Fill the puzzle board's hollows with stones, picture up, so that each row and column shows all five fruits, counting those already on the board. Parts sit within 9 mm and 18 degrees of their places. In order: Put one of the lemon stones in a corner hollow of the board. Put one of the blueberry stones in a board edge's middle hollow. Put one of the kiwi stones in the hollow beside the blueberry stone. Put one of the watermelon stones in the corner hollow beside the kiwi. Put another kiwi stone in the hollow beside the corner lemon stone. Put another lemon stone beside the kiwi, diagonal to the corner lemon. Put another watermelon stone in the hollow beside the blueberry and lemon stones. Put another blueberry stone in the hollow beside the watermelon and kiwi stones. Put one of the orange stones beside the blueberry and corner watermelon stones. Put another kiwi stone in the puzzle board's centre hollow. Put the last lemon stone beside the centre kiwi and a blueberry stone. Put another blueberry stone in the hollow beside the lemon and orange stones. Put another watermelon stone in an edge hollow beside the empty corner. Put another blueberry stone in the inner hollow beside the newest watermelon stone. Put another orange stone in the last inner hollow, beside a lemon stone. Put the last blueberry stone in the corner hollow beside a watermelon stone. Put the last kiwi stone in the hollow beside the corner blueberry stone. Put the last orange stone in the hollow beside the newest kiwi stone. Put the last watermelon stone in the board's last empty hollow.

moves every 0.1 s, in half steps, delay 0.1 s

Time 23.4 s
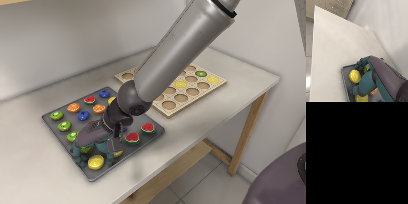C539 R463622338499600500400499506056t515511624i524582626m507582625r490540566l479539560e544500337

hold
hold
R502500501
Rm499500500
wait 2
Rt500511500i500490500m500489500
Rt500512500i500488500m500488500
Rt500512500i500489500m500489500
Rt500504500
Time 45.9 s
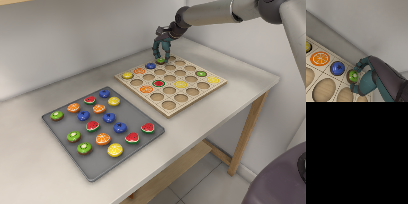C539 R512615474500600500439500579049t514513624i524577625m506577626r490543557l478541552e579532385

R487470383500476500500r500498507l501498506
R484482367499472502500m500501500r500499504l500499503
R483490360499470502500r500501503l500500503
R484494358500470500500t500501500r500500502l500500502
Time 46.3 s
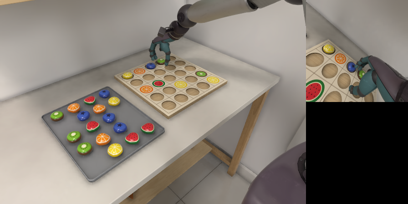C539 R509611454499600501428499570057t515511624i524582625m506582626r490541563l478540557e585519379

R482496357500470500500
R482498357498470499500
R482500357498470499500r500499501l501500501
R484500358498470499500
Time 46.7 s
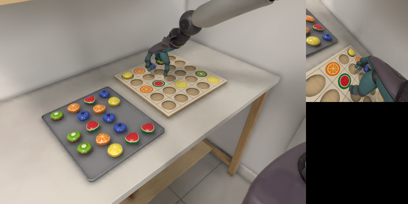C539 R506611431499600500417499556056t515512624i524582625m506582626r490541565l478539559e589510372

R484498358500470500500r500499501
R484498358500470500500r500500501
R484498358499470502500
R484500358498470499500
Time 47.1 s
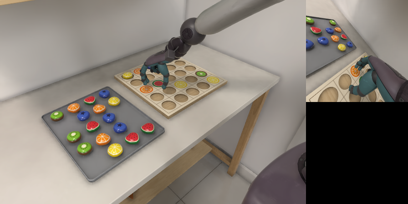C539 R503610411499600501410499544056t515512624i524582625m506582626r490540566l479539559e590505368

R484500358498470499500
R482502357498470499500
R483504360499470502500
R484510373499474502500
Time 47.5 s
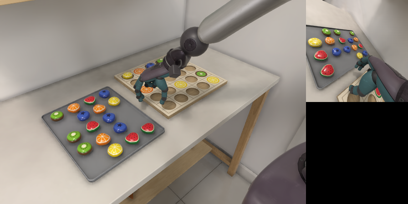C539 R500611385499600500403499526056t515512624i524582625m506582626r490540566l479539559e589499361

R487514392500476500500
R493520422498484499500
R496520451498490499500
R499514476
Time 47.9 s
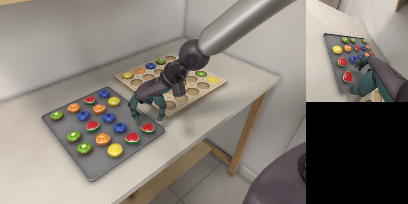C539 R498614370499600500401499515056t515512624i524582625m506582626r490540566l479539559e585497359

R500508489500498500500
hold
hold
hold
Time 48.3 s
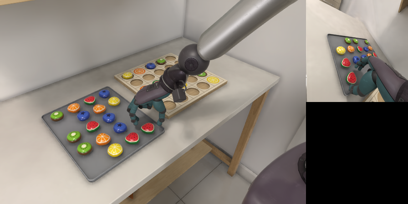C539 R498615369499600500401499514056t515512624i524582625m506582626r490540566l479539559e584498359

R503518499
R503536499
R503546499
R503538499
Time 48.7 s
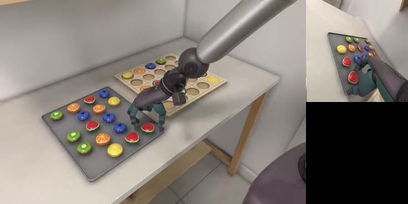C539 R498618369499600500401500515056t515512624i524582625m506582626r490540566l479539559e582498359

R503522499
hold
hold
hold
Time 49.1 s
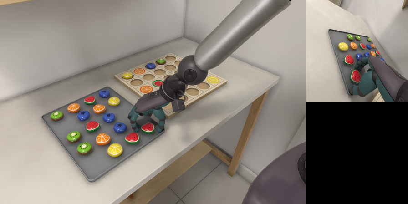C539 R498622369499600500401499515056t515512624i524582625m506582625r490540566l479539559e579500361

Rt500512500i500488500m500488500
hold
Rt500507500i500492500m500492500
Rt500503499i499500499m500500499r500500499
Rt501508499i499499499m500499499r500500497l500500498
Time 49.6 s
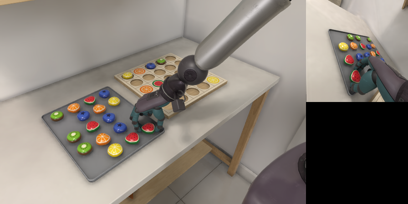C539 R498622369499600500401500514039t515519624i524573626m506572626r490540566l479539559e579500361

Rt501507499m500499499
R502494501t501507499i500497500m500498499r500500497l501500497
R502484501t500505499r500500497
R503466510499502502500t500507499i500495499m500496499r500500497l501500498
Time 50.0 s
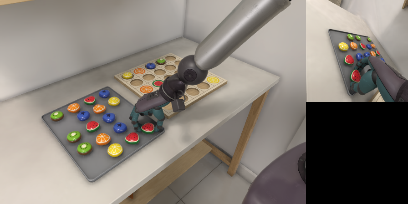C539 R498622369500600500401500514038t515521624i524574625m506573625r490540562l479540557e579500361

R507446526500506500500i499495499r500500497l500500498
R516440558500512500500r500500497l500500498
R523446593500520500500
R529462621500526500500t501509499i500495500r500501498l500501498
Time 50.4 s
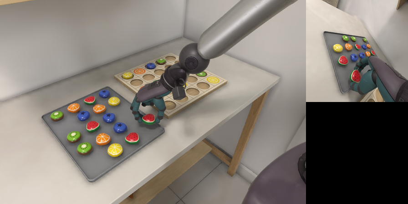C539 R499614374500600500402500518037t515521624i524573625m506573625r491540559l479540554e585498360

R532478636499530502500t501510498m500496499e545524529
R532488640500530500500t501511498l500501498e534530533
R534494643500530500500t501511498i499493499m500494499r499501499e525532534
R534496643502530501500l500501499e513532531
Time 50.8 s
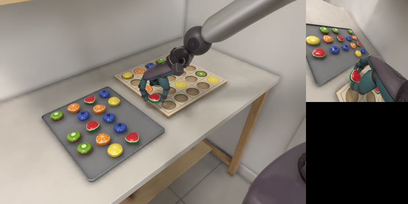C539 R504611399499600499407500536037t515521624i524573626m507572625r490541557l479541552e594503365

R534498643502530501500t501509499i499494499m500495500r499501499
R534500643502530501500t500508499i499495499m500497499r500502499
R532500642500532500500
R534500643500532500500
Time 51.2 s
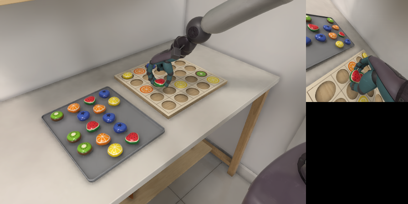C539 R510611422499600500414499551037t514520624i524572625m507572625r490543556l478542551e595508370

R532498640500532500500t501510498
R532498640502530501500t502511498m500496499
R534498641503530499500t502512498i499494499
R532498642503530499500m499495499
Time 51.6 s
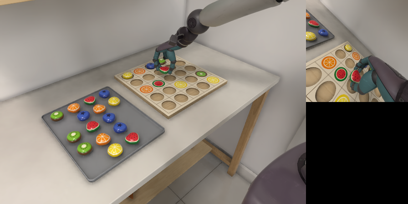C539 R515611446499600499424500565037t515521624i524573625m507572625r490543556l478542551e593515376

R532498642503530499500t501512498
R532500640502530501500
R531500637502530501500
R529504626500528500500
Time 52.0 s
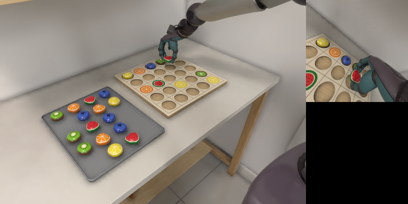C539 R520611469499600500436500577036t515521624i524573625m506572625r490543556l478542551e588525383

R525506609500524500500
R519510583500520500500
R515512555
R507514531503508499500
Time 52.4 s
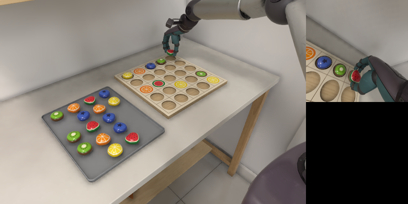C539 R523613483499600499445500584036t515521624i524573625m506572625r490543556l478542551e583535387

R506520513
R500522504
R500526500
R501522498
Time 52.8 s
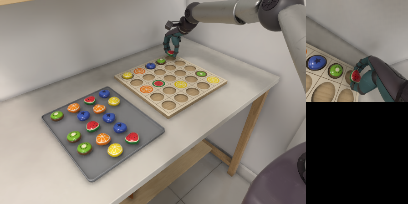C539 R524616486500600500447500585036t515521624i524573625m506572625r490543556l478542551e581540389

R501516498t500508499i500495499m501498500
hold
R501504498
hold
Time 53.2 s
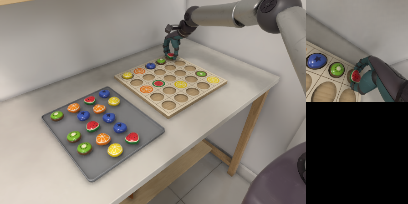C539 R524619486500600500447500585037t514521624i524573625m506572626r490543556l478542551e580541389

hold
hold
R501496498t501506499i499497499
R501494498t500502500i500499500m500499500
R501484498t500499500i500501500m500501500
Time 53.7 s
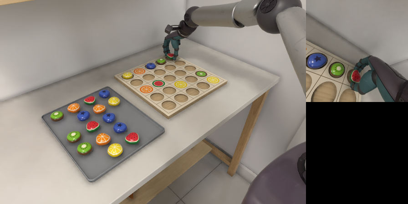C539 R524619486500600500447500585037t514521624i524573625m507572626r490543556l478542551e580542389

R499476493t500497500i500503500m500503500
R486464475500496500500t500495500i500505500m500505500e510472491
R469458449500490500500t500492500i500508500m500509500r500498503l501498502
R448460419500484500500t501494500r500497504l501497503
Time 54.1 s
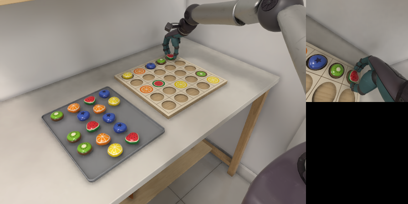C539 R523616486500600500447500585043t514517625i524576625m507576626r490543556l478542551e581539389

R433470393500482500500r500498507l500498505
R425482380500480500500
R423490375500478500500r500499503l500500503
R421496374500478500500r500500502
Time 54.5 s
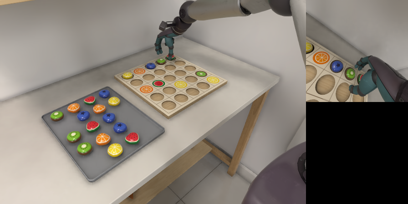C539 R512611469500600501438499579056t515512625i524582625m507583626r490540563l478539556e581525382

R421498374499478502500r500500502l501500502
R421498374499478502500
R421498374499478502500l500500502
R421498374500476500500r500500501l500500501
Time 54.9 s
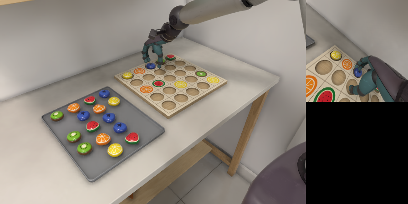C539 R500611451499600501430499572056t515512625i524582625m507583626r490540565l479539558e578518377

R421498374498476499500
R421498374498476499500
R421498374500478500500
R421498374500478500500e456478465
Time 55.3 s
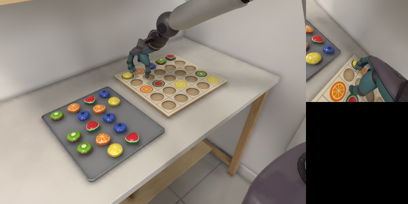C539 R487610431499600500421499562056t515511625i524582625m507583626r490540566l479539559e572512371

R421498374500478500500
R421498374500478500500
R421498374500478500500
R421498374500478500500
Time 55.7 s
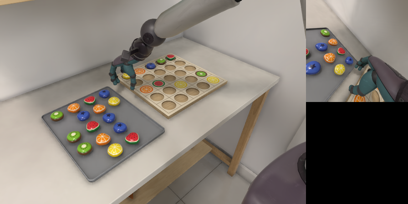C539 R474610410499600500414499551056t515511625i524582625m507583626r490540566l479539559e564508365

R422496376499478502500
R423498375499478502500
R422500376500478500500
R423500375500478500500
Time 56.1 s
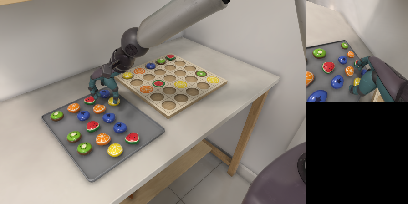C539 R459610387499600500408499539056t515511625i524582625m507583626r490540566l479539559e553506356

R422502376500478500500
R429508386500480500500
R441514401500482500500
R457520429500486500500
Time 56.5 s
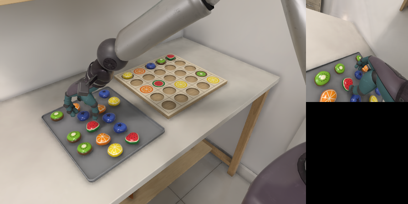C539 R447611368500600500404500528056t515511625i524582625m507583626r490540566l479539559e544507349

R473518455
R487514478499496502500
hold
hold
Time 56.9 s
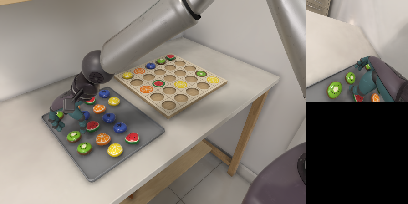C539 R442614360500600500403499523056t515511625i524582625m507583626r490540566l479539559e540509348

hold
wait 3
R504498501
hold
hold
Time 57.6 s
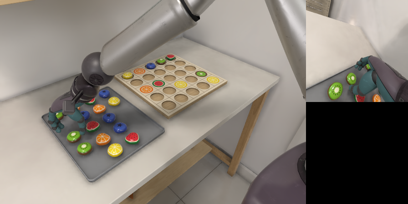C539 R442615360499600500403499523056t515511625i524582625m507583626r490540566l479539559e540509348

hold
R504518501
R504536501
R504546501
R504538500
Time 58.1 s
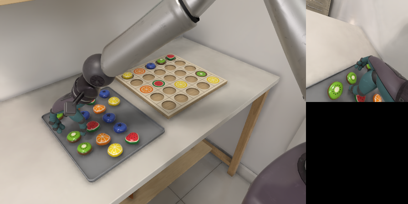C539 R442617361499600500403499523056t515511625i524582625m507583626r490540566l479539559e539510348

R503522499
hold
hold
hold
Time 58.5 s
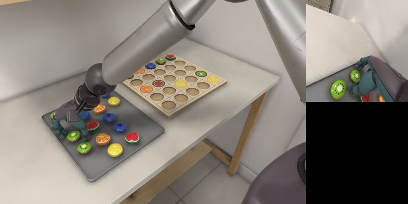C539 R442622361499600500403499523056t515511625i524582625m507583626r490540566l479539559e537512348

hold
Rt500512500i499488500m500488500
Rm500487500
Rt500511500i500489500m500489500
Rt500500499i500499500
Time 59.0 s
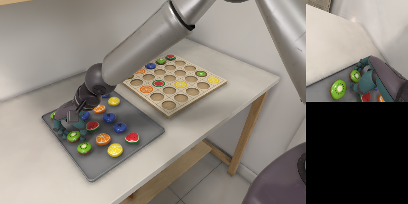C539 R442622361499600500403499523038t515519625i523572626m507572626r490540566l479539559e537512348

Rt500504499i500499500m500498499
Rt501509498i499497499m500497498r500500497l500501498
Rt501513498i499495499m500496498l501500497
Rr500500497l501501497
R503492499t501512498i500494499m499494499r500500497l501501498
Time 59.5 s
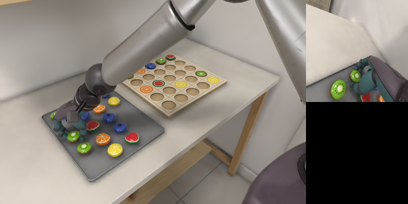C539 R442622361499600500403499523036t515520624i523572625m507571625r490540563l479539557e537512348

R503482499r500500497l500500498
R507464509r500500497l500500498
R516446524m500495498r500500497l500500498e544484530
R533438552500498500500e563488553
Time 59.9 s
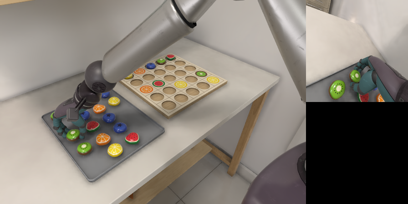C539 R442619361499600500403499523036t515520624i524571625m506570626r490540560l479540554e538511348

R553446584r500501498l500501498
R567462608500496500500
R575476620500496500500
R575488625500494500500i499493499r499501499l500501499
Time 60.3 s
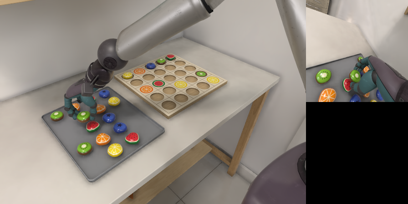C539 R450611374499600500402499522036t515520624i524571625m506570625r490541558l478541552e549510358

R577494625
R577498625500496500500
R579498626500496500500t500512498r500501499l500500499
R576498627500496500500
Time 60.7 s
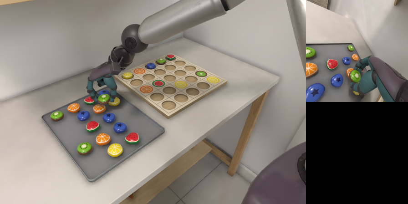C539 R464611397500600500402499519036t515520624i524571626m506570625r490542557l478542551e567517374

R576498627500496500500
R577500625500496500500
R576502623500496500500e567568548
R571504612500496500500e555566541
